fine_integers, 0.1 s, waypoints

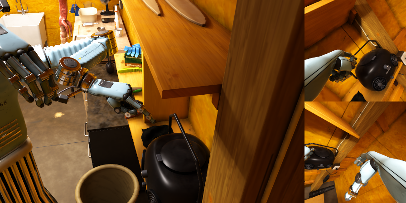R 432 -21 430, 0 0 -100, 100 0 0, 108, tips 16 23 126, 25 155 127, 7 155 127, -11 156 122, -28 156 103. L 507 230 213, 24 10 -97, -90 -35 -26, 0, tips 34 -119 85, 32 -167 127, 6 -63 69, -9 -58 63, -22 -57 57. Camera 938 -296 740, -46 69 -56, 83 55 0
43203,-2142,42996,22213,22215,-12,10800,1608,2282,12634,2492,15525,12730,655,15510,12730,-1141,15581,12246,-2804,15588,10298,50696,22971,21299,-24042,16526,-2116,0,3397,-11853,8538,3190,-16698,12730,569,-6278,6890,-943,-5844,6267,-2176,-5747,5700

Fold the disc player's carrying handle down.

43191,-2123,43033,22215,22212,-2,10800,1608,2282,12634,2493,15526,12730,655,15507,12731,-1141,15580,12247,-2805,15589,10297,55174,26730,21221,-24790,15519,-2000,0,3480,-11863,8626,3160,-16744,12655,568,-6239,6910,-999,-5756,6424,-2057,-5726,5694
